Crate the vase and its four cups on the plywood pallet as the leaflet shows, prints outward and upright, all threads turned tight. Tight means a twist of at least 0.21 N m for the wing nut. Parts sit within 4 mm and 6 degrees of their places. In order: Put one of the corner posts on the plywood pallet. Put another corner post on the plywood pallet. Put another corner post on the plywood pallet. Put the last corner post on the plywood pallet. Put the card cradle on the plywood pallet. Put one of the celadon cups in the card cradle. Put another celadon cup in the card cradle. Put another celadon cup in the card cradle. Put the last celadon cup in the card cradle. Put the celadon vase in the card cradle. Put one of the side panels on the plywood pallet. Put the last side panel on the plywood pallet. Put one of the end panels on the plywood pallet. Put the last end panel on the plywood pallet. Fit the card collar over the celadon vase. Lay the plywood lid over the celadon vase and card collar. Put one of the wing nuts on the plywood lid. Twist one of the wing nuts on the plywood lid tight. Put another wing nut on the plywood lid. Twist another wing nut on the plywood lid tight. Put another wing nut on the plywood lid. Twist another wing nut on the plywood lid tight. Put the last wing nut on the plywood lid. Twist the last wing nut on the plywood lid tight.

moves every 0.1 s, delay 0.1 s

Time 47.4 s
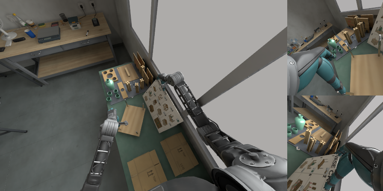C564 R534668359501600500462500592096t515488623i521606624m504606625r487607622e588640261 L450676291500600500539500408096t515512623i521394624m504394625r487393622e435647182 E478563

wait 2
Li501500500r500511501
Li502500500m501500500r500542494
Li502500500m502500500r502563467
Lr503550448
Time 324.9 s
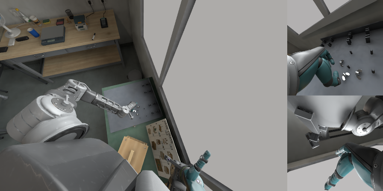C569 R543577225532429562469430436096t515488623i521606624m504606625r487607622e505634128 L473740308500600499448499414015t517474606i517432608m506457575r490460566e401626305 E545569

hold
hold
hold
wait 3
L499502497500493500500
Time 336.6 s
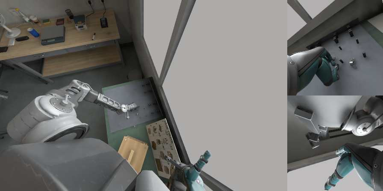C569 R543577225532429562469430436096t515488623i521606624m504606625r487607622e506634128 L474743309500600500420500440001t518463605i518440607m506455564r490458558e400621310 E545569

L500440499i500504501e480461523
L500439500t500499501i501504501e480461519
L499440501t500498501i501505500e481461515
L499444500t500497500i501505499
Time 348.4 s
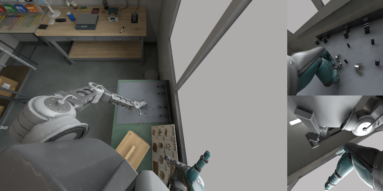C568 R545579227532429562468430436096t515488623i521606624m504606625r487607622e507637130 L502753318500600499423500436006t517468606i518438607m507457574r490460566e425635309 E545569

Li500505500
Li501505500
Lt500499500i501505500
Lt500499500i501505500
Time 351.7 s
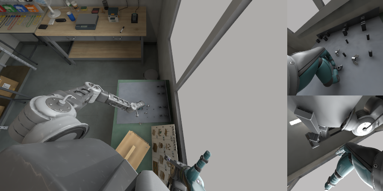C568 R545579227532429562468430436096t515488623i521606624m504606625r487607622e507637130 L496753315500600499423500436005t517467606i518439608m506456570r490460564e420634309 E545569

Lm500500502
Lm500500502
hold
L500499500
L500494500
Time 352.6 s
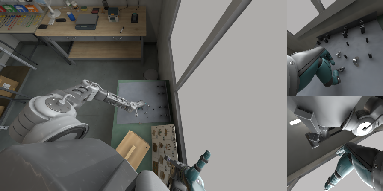C568 R545579227532429562468430436096t515488623i521606624m504606625r487607622e507637130 L496748316500600499418500442013t517473607i517433607m506457574r490460566e418630313 E545569

L503495500500521500500
L503497501500518499500
L502499499500512499500
L501500499500506500500
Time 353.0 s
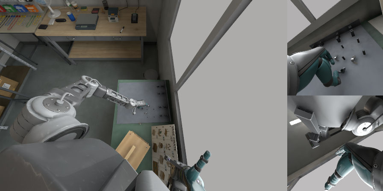C568 R545579227532429562468430436096t515488623i521606624m504606625r487607622e507637130 L497746315501600500407500464014t517474606i517433608m506457574r490460566e418628316 E545569

L500500500
hold
hold
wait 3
L500502498500506500500
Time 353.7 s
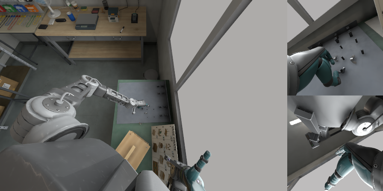C568 R545579227532429562468430436096t515488623i521606624m504606625r487607622e507637130 L497746315500600500406500466014t517474606i517433608m506457574r490460566e418627316 E545569

L501505496500513500500
L501507495500520500500
L502509494500523499500
L501511495500518499500
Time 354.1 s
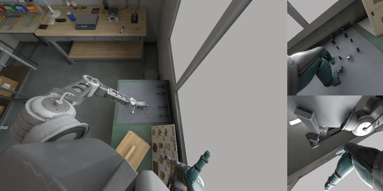C568 R545579227532429562468430436096t515488623i521606624m504606625r487607622e507637130 L498748314500600500402500481014t517474606i517433608m506457574r490460566e420628316 E545569

L500513496500511500500
L501513499
L500512500t500495500i500505500
L499508500
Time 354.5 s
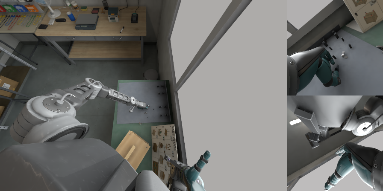C568 R545579227532429562468430436096t515488623i521606624m504606625r487607622e507637130 L498754313500600500400500500014t517474606i517433608m506457574r490460566e423632312 E545569

L499503500i500505500
Lt500498500i501505500
Li501505500
Lt500498500i501505500
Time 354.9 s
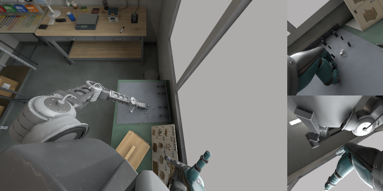C568 R545579227532429562468430436096t515488623i521606624m504606625r487607622e507637130 L498755313500600500400500500006t517468606i518439608m506457574r490460566e423633311 E545569

Lt500497500i500505500
Lt500496500i500505500
Lt500499499i500502499
Lt501498498i501503497m500500497r500500497
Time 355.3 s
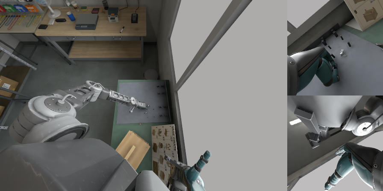C568 R545579227532429562468430436096t515488623i521606624m504606625r487607622e507637130 L498755313500600500400500500002t517467607i518443609m506457574r490460566e423633311 E545569

hold
Lt501496498i501505498m500500497r500500497
Lm500500497r500500497
Lt500497499m500500497
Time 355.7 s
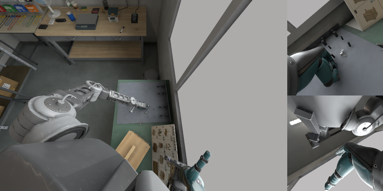C568 R545579227532429562468430436096t515488623i521606624m504606625r487607622e507637130 L498755313500600500400500500002t518466606i519443608m506457571r490460563e423633311 E545569

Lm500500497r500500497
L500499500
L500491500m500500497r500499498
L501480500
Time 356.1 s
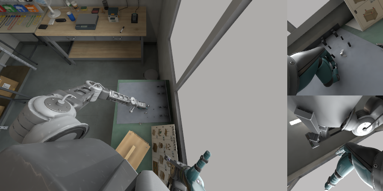C568 R545579227532429562468430436096t515488623i521606624m504606625r487607622e507637130 L498755312500600500400500500002t518466606i519443608m506457567r490460559e422632312 E545569

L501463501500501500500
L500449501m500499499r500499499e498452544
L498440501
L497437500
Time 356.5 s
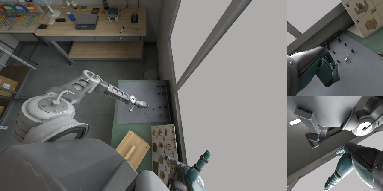C568 R545579227532429562468430436096t515488623i521606624m504606625r487607622e507637130 L498741313501600500400501500002t518466606i519443608m506457565r490459558e421620324 E545569

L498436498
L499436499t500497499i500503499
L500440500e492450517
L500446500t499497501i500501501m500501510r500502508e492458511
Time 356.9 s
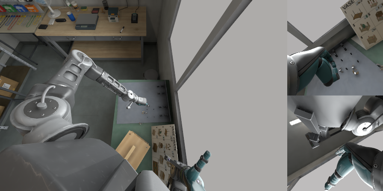C568 R545579227532429562468430436096t515488623i521606624m504606625r487607622e507637130 L497712313501600500400501500000t518463605i519448606m506456564r490458558e417593337 E545569

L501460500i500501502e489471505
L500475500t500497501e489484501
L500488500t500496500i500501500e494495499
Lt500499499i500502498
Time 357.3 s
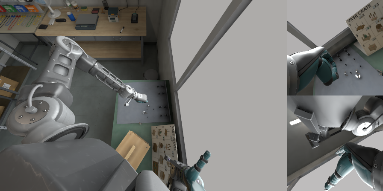C568 R545580227532429562468430436096t515488623i521606624m504606625r487607622e507637130 L497698313501600500400501500000t517461606i519448608m506457574r490460565e413586338 E545569

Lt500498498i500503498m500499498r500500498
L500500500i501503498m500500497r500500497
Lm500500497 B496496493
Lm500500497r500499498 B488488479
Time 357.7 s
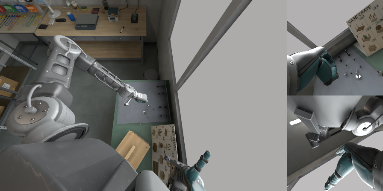C568 R545579227533429562468430436096t515488623i521606624m504606625r487607622e506637130 L497696313500600500400500500000t517460606i519449607m506457572r490460563e413585338 E545569

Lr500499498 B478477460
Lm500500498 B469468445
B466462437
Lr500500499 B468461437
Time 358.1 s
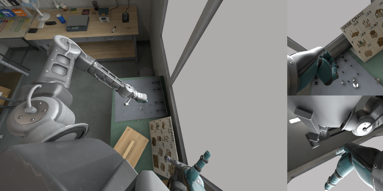C569 R551573216534428561466430437096t515488623i521606624m504606625r487607622e508630117 L506689303501600499400501504000t517460606i520449607m506457569r490459561e425579330 E545569

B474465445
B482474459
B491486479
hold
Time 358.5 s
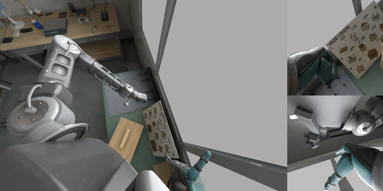C570 R543572220533429562468430436096t515488623i521606624m504606625r487607622e504630124 L496689306500600499400500501000t517460606i520449607m506457569r490459560e411578332 E545569

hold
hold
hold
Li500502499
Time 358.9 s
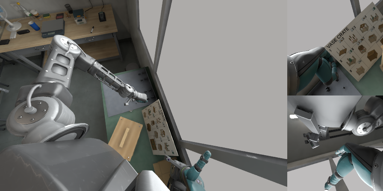C568 R547574226532429562469430435096t515488623i521606624m504606625r487607622e511631129 L499691311500600500400500499000t517460606i520449607m506457569r490459560e413580335 E545569

hold
hold
L496507508500493500500t500499499i500501499
L491514518500486500500t500504501i499496500m500500502r500500502
L484524530500477500500t500510501i498487501m500501503r500501504
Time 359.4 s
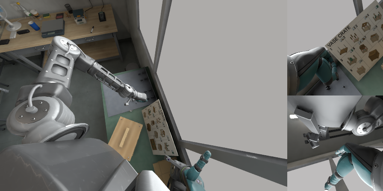C568 R547574226532429562469430435096t515488623i521606624m504606625r487607622e511631128 L497693314500600500401500490000t517461606i519448607m507457569r490459561e411582334 E545569

L481531539500470500500t500513501i498484501m500501504r500501505
L477536544500466500500m500500502e494521491
L478537544500465500500t500505500m500500502e501521493
L479537544501465500500m500499502e506523493
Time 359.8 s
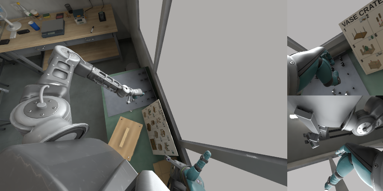C568 R547574226532429562469430435096t515488623i521606624m504606625r487607622e511631129 L488707331501600499415500447014t517474607i517432608m507457573r490460566e408591330 E545569

L478539543500465501500e510526493
L478541544500465501500e515527493
L479542543501466500500e520529492
L481542538501470500500
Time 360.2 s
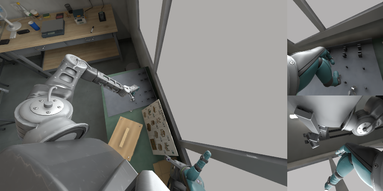C568 R547574226532429562469430435096t515488623i521606624m504606625r487607622e511631129 L479724349500600499450500413015t517474607i517432608m507457574r490460566e414601327 E545569

L485540531501475500500
L491532520500484501500
L496522509500492501500
L499511503
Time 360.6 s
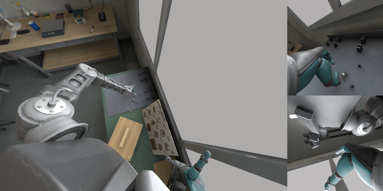C568 R548574226532429562469430435096t515488623i521606624m504606625r487607622e511631129 L474737358500600499474499404015t517474607i517432608m507457574r490460566e422612323 E545569

L500504501501499500500
hold
hold
hold
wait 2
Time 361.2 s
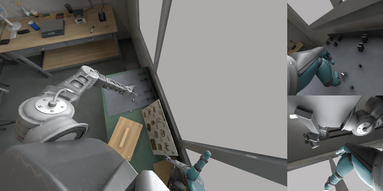C568 R547574226532429562469430435096t515488623i521606624m504606625r487607622e511631129 L474738358500600500474500403015t517474607i517432608m507457574r490460566e422613322 E545569

hold
hold
hold
L499500501
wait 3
L500502497500494500500
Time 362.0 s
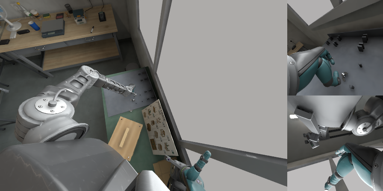C568 R547574226532429562469430435096t515488623i521606624m504606625r487607622e511631129 L474738359500600500474500403015t517474607i517432608m507457574r490460566e422613322 E545569

L501504495500486500500
L502507492499477500500e514510495
L503509491499470500500e519513492
L502509491500469500500e520516490
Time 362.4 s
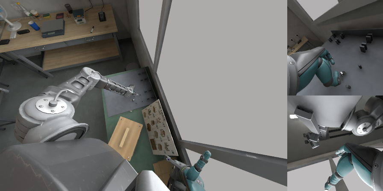C568 R547574226532429562469430435096t515488623i521606624m504606625r487607622e511631129 L474740356500600499498500400015t517474607i517432608m507457574r490460566e427616320 E545569

L501510490500472501500
L500513495500481501500
L500517499500490500500
L499515504
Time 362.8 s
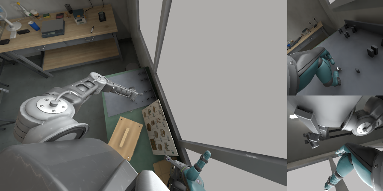C568 R548574226532429562469430435096t515488623i521606624m504606625r487607622e511631129 L475745354500600500531500405015t517474607i517432608m507457574r490460566e434623315 E545569

L498509507
L496502510
L496498510
L496496511t500499499
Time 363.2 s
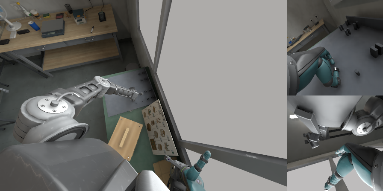C568 R547574226532429562469430435096t515488623i521606624m504606625r487607622e511631129 L474748357500600500533500406015t517474607i517432608m507457574r490460566e436624314 E545569

L497497511t500499500
L496498511
L496498510
L497492508500501500500
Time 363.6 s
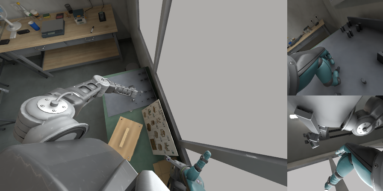C568 R547574226532429562469430435096t515488623i521606624m504606625r487607622e511631129 L472747361500600500533500405014t517473607i517432608m507457574r490460566e435623314 E545569

L498486504500503500500
L499487500500509500500
L499492496500515500500e486488510
L499496493500519500500
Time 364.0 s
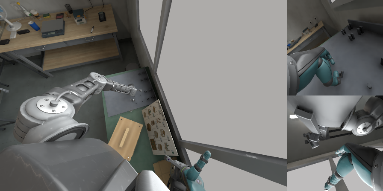C568 R547574226532429562469430435096t515488623i521606624m504606625r487607622e511631128 L472743362500600500524500403014t517473607i517432608m507457574r490460566e430619318 E545569

L499496493500520500500
L499497493500519500500
L499498494500517500500
L499498495500513500500
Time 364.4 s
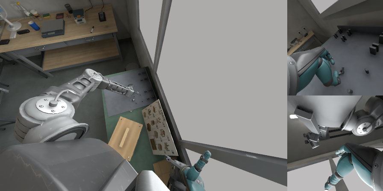C568 R547574226532429562469430435096t515488623i521606624m504606625r487607622e511631129 L471741359500600500497500400014t517473607i517432608m507457574r490460566e425616320 E545569

L499499497500509500500
hold
L500500500
hold
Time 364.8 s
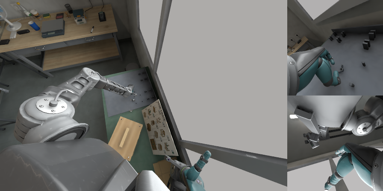C568 R547574226532429562469430435096t515488623i521606624m504606625r487607622e511631129 L471741358500600500487500401014t517473607i517432608m507457574r490460566e423615321 E545569

hold
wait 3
L502502500500496500500
L504505500500490500500
L506509499500485500500
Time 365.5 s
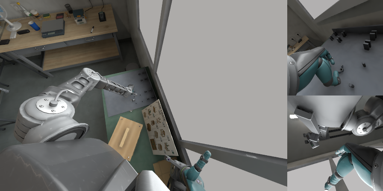C568 R548574226532429562469430435096t515488623i521606624m504606625r487607622e511631129 L472742358500600500493500400014t517473607i517432608m507457574r490460566e425616320 E545569

L507511500500484500500e520512493
L505512500500488500500e520511492
L503512501e516510492
L500513500500498500500
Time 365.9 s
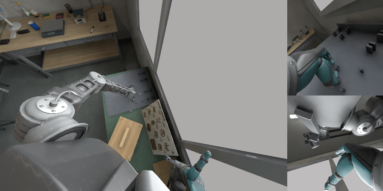C568 R547574226532428562469430435096t515488623i521606624m504606625r487607622e511631129 L474746358500600500509500400014t517473607i517432608m507457574r490460566e432621316 E545569

L500511500
L501506500
hold
hold
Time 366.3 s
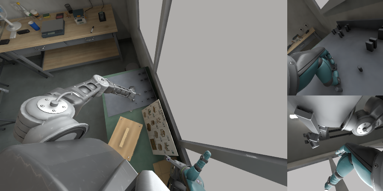C568 R547574226532429562469430435096t515488623i521606624m504606625r487607622e511631129 L474749358500600500510500400014t517473607i517432608m507457574r490460566e434623314 E545569

Lt500496500i501506500
hold
Li500506500
Lt500498500i500506500
Lt500498500i501506500
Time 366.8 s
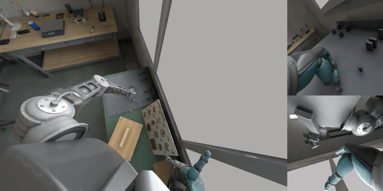C568 R547574226532429562469430435096t515488623i521606624m504606625r487607622e511631129 L474749358500600500510500400008t517470607i518438608m507457574r490460566e434623314 E545569

Lt500498500i501506500
Lt500497500i501506500
Lt500500499i500502499
L500500499t501497497i501503497m500500497r500499498
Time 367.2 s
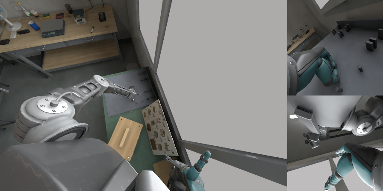C568 R547574226532429562469430435096t515488623i521606624m504606625r487607622e511631129 L474749358500600500510500400003t517468607i519444609m507457574r490460566e434623314 E545569

Lr500500497
Lt501495498i501504498m500500497r500500497
Lt500497499i500505498m500500497r500500497
Lm500500497r500500497
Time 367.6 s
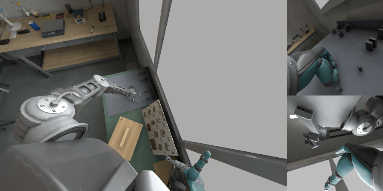C568 R547574226532429562469430435096t515488623i521606624m504606625r487607622e511631129 L474749358500600500510500400002t518467606i519443608m507456571r490460563e434623314 E545569

Lm500500497r500500497
hold
Lm500500497r500499498
L500497500
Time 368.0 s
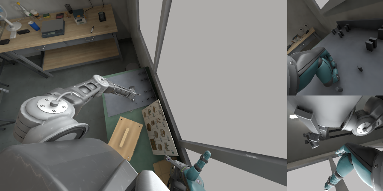C568 R547574226532429562469430435096t515488623i521606624m504606625r487607622e511631129 L474749358500600500510500400002t518467606i518443609m507456567r490459559e434623314 E545569

L500494500
L500489501m500499498r500499499
L500484501
L500477501
